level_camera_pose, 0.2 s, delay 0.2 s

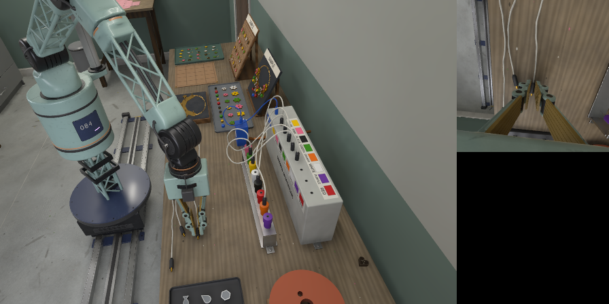R -154 818 567, 1 99 -12, 100 0 10, 11. Camera 844, -4 66 75, 100 7 0
R461705392501599488600500510011

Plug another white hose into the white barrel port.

R462691392507600498600493501000
